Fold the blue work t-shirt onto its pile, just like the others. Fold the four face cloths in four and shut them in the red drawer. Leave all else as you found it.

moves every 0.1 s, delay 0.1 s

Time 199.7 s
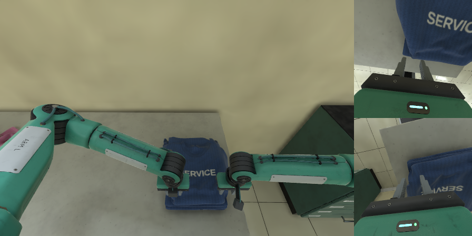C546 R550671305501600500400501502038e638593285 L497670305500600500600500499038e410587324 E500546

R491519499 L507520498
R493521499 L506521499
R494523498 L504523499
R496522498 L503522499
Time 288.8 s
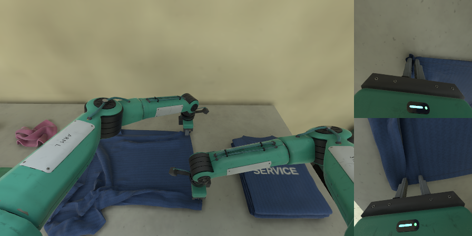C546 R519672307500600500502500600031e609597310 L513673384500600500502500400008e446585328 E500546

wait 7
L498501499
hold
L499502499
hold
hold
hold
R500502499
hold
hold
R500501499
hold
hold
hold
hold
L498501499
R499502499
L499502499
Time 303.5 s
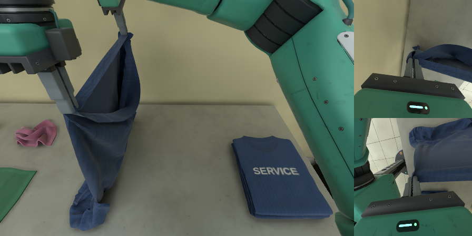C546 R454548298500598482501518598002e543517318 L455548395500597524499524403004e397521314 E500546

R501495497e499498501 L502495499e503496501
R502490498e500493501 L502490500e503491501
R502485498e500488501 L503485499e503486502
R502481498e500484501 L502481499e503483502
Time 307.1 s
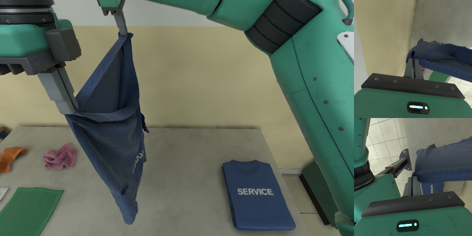C546 R454548297500598483501517598002e543517318 L455548395500597524499524403004e397521314 E500546

hold
L502499499
hold
hold
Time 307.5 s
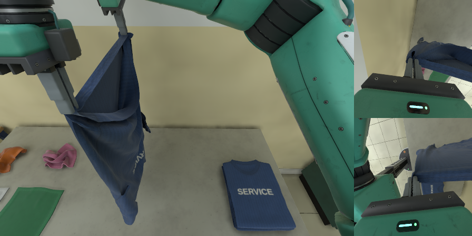C546 R454548297500598483501517598002e543517318 L455548395500597524499524403004e397521314 E500546

B500501500
B500506500
B500514500
B500524500
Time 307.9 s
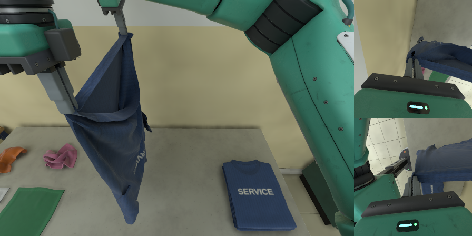C546 R453548297499598483501517598002e541517318 L455548395500597524499524403004e395521314 E500546

B500532500
B500540500
B500547500
B500553500
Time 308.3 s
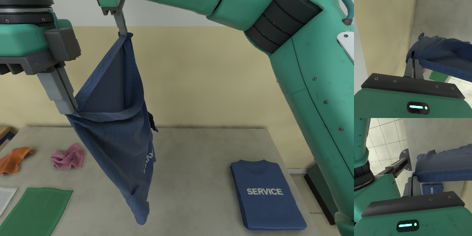C546 R454548297500598483501517598002e542517318 L455548395500597524499524403004e396521314 E500546

B500557499
B500561499
B500564500
B500566500
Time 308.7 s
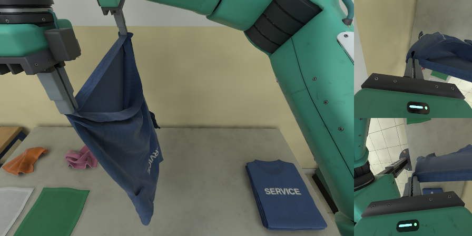C546 R454548297500598483501517598002e546517318 L455548395500597524499524403004e399521314 E500546

B500566500
B500564500
B500562500
B500559500
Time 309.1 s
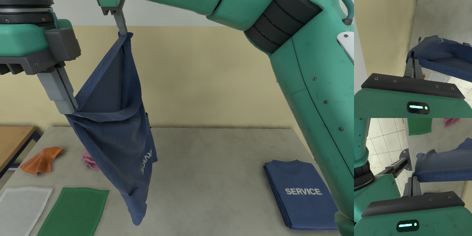C546 R454548297500598483501517598002e547517318 L455548395500597524499524403004e401521314 E500546

B500555500
B500549500
B500542500
B500535500
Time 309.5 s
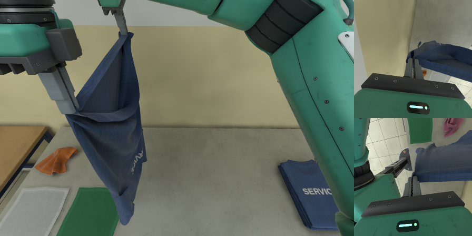C546 R454548297500598483501517598002e547517318 L455548395500597524499524403004e400521314 E500546

L505499499 B500527500
B500519500
B500509500
hold
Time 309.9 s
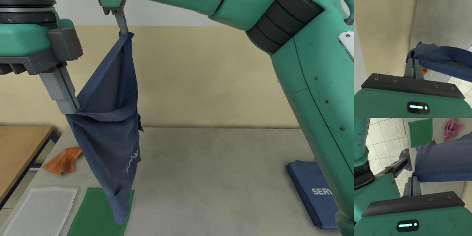C546 R455548297500598483501517598002e545517318 L456548395500597524499524403004e399520314 E500546

hold
R503499498 L503499498
L499499498500500500500
hold
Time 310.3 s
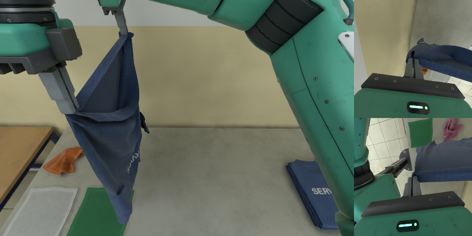C546 R454548297500598482501518598002e542517318 L455548394500597524499524403004e396521314 E500546

hold
hold
hold
hold
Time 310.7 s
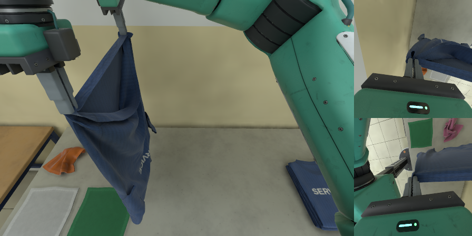C546 R454548297500598483501517598002e544517318 L455548394500597524499524403004e397521314 E500546

hold
hold
hold
hold
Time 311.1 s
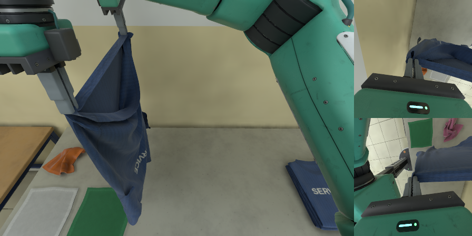C546 R454548297500598482501518598002e543517318 L455548394500597524499524403004e396521314 E500546

hold
hold
hold
hold
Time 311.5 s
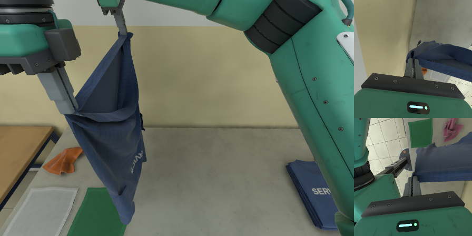C546 R454548297500598483501517598002e543517318 L455548394500597524499524403004e397521314 E500546

hold
hold
hold
hold
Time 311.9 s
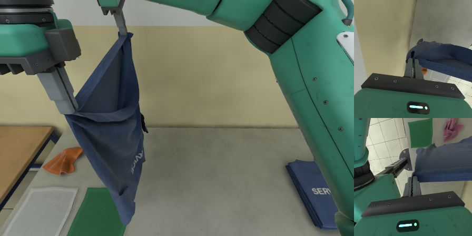C546 R454548297500598483501517598002e543517318 L455548394500597524499524403004e397521314 E500546

R502499498
hold
hold
hold
